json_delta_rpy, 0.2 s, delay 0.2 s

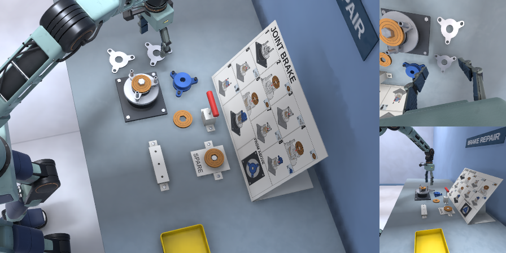R 555 307 914, 1 1 -100, -40 92 0, 92. Base. Camera 278 -641 2384, 19 39 -90, 96 -25 9

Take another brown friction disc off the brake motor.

{"arm": {"position": {"x": -19.2, "y": -36.4, "z": 16.0}, "rotation": {"roll": 0.2, "pitch": 0.0, "yaw": -6.9}}}
